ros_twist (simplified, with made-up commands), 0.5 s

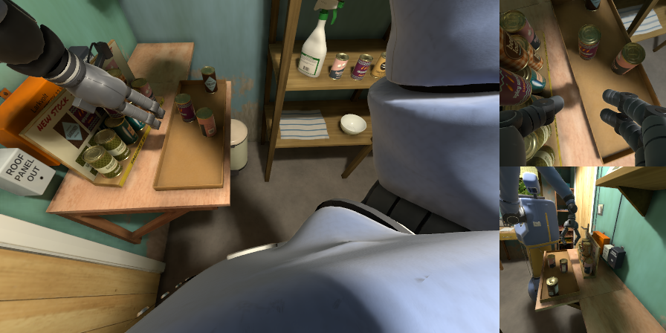R 582 63 153, 31 -29 -91, -69 -72 -1, 53, tips 0 -38 176, 15 38 178, -15 37 178. Base. Camera 117 -31 501, 49 -23 -84, -42 -91 0

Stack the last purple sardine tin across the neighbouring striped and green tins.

twist: {linear: {x: 0.141, y: -0.140, z: -0.019}, angular: {x: 0.00, y: 0.00, z: -1.57}}
gripper: {position: 0.053}
thumb: {thumb_x: 0.000, thumb_y: 0.000, thumb_z: 0.000}
index: {index_x: 0.000, index_y: 0.000, index_z: 0.000}
middle: {middle_x: 0.000, middle_y: 0.000, middle_z: 0.000}
cmd_vel: {linear: {x: 0.000, y: 0.000}, angular: {z: 0.000}}
